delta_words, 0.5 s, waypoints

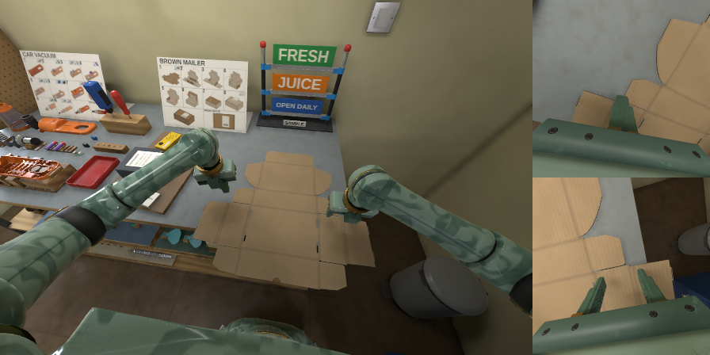R 227 511 278, 4 97 23, 99 0 -15, 56. L -135 498 367, 12 99 12, 99 -13 7, 0. Base. Head 8 50. Camera 1336, 0 77 64, 100 0 0

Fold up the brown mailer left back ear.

R left 89 down 3 near 51 tipnear 7 tipleft 1 open 54 L left 6 up 15 away 20 tipnear 25 ccw 33 tipright 18 open 1
